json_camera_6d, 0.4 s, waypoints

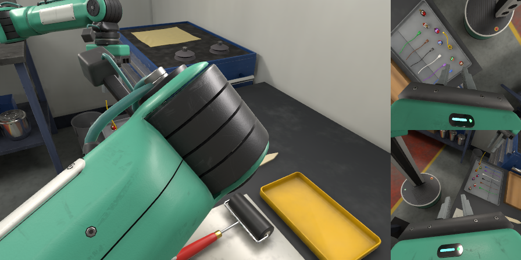R -102 51 353, -50 24 83, 51 -69 51, 26. L -240 -118 748, -1 95 32, -94 -12 32, 31. Camera 483, 2 -82 -57
{"right": {"position": [-0.102, 0.051, 0.353], "rotation": [-0.694, -0.685, -0.223, 0.514, -0.688, 0.513], "gripper": 0.026}, "left": {"position": [-0.240, -0.118, 0.748], "rotation": [-0.346, 0.297, -0.890, -0.938, -0.123, 0.323], "gripper": 0.031}}

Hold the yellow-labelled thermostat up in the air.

{"right": {"position": [-0.113, 0.026, 0.379], "rotation": [-0.472, -0.792, -0.387, 0.678, -0.607, 0.415], "gripper": 0.026}, "left": {"position": [-0.234, -0.059, 0.750], "rotation": [0.130, 0.250, -0.959, -0.989, 0.101, -0.107], "gripper": 0.031}}
